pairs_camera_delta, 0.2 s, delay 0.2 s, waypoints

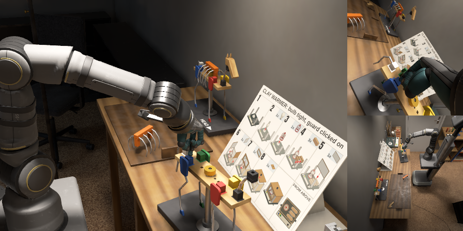R 44 94 1036, 1 89 45, 66 -35 67, 0, tips 18 37 67, 15 39 104, 5 37 63. Base. Camera 761, 0 -90 -44

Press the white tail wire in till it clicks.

position x=-2 y=-8 z=-6 rotation rx=+0.0 ry=+0.0 rz=-0.1 thumb thumb_x=+0 thumb_y=+1 thumb_z=+1 index index_x=+0 index_y=+1 index_z=+1 middle middle_x=+0 middle_y=-1 middle_z=+0 | base forward=+0 left=+0 turn_left=+0.0
